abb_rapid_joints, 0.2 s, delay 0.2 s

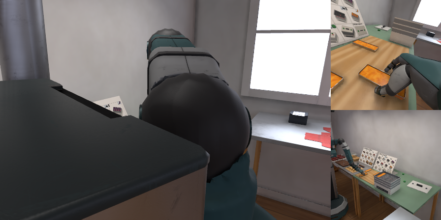R joints -55 72 93 -30 42, 383 528 28, -19 44 -88, 92 39 0, 35, tips 15 13 125, 15 81 126, 6 44 74. Torso joints 832. Base. Camera -116 -171 548, 61 75 -26, 78 -63 2
MoveAbsJ [-55.4,71.7,93.2,-30.2,41.8], vmax, fine, tool0;
g_MoveTo 34.5;
Set_thumb [15.2,12.6,124.6];
Set_index [15.1,80.8,125.6];
Set_middle [6.2,43.5,74.0];
Set_torso [831.9];
Set_base [0.0,0.0,0.0];

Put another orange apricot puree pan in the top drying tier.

g_MoveTo 24.8;
Set_thumb [15.2,16.6,124.6];
Set_index [15.1,71.2,125.6];
Set_middle [6.2,43.7,73.8];
Set_base [-0.1,0.0,0.0];
